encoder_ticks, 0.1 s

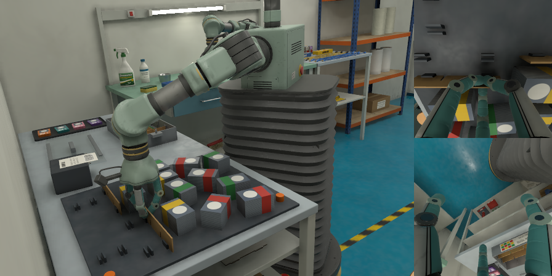R joints 100 48 -82 126 -117 121 133, 384 -202 199, 0 0 -100, 10 100 0, 142, tips 0 -82 147, 71 41 147, -71 41 147. L joints 65 115 -95 83 -96 75 -57, 117 733 39, 0 0 -100, 100 -1 0, 0, tips 0 7 146, 6 -2 145, -8 -5 146. Torso joints 316. Base. Camera -382 1279 478, 46 -82 -34, -88 -47 -8
3185,2596,1110,3481,713,3423,3565,142,0,-82,147,71,41,147,-71,41,147,2790,3353,966,2994,953,2904,1397,0,0,7,146,6,-2,145,-8,-5,146,316,0,0,2048

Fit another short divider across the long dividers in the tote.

3185,2597,1110,3481,713,3423,3565,142,0,-82,147,71,41,147,-71,41,147,2770,3368,1007,3004,946,2935,1388,12,0,-9,136,-15,9,131,15,9,129,316,0,0,2048
